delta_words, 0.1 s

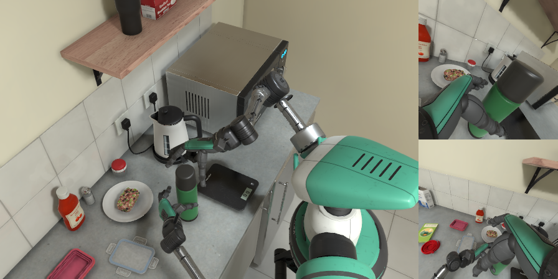R -72 862 704, -34 88 -33, -84 -12 53, 96, tips 15 -13 123, 24 106 124, 6 106 125, -10 40 66, -21 39 60. L -107 1132 813, 49 42 77, 84 3 -55, 96, tips 15 13 123, 21 -106 124, 4 -106 125, -12 -107 122, -28 -105 102. Camera 1280, 0 72 70, 100 1 0

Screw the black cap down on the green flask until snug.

R right 0t499499500i500500500m500500500r500500500l500500500 L left 18 up 8 near 29 tipaway 0t500500500i500500500m500501500r500500500l500501500
